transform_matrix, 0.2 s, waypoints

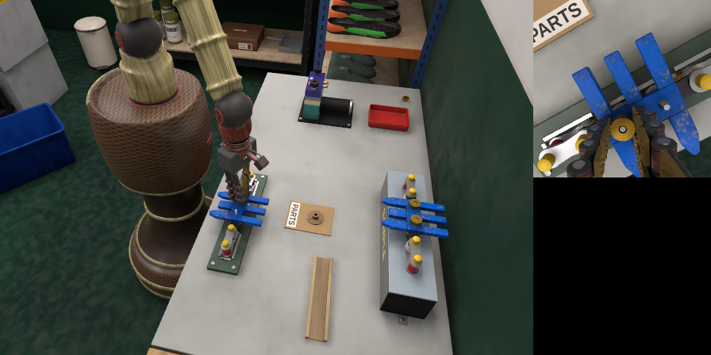R 389 -326 879, 1 0 -100, -50 -86 0, 23. Base. Camera 562 -969 1623, -11 69 -72, 99 16 0
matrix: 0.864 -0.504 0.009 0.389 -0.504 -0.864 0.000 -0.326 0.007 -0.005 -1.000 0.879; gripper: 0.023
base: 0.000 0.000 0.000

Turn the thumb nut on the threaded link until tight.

matrix: 0.862 -0.507 0.005 0.388 -0.507 -0.862 0.001 -0.325 0.004 -0.004 -1.000 0.878; gripper: 0.034
base: 0.000 0.001 0.000
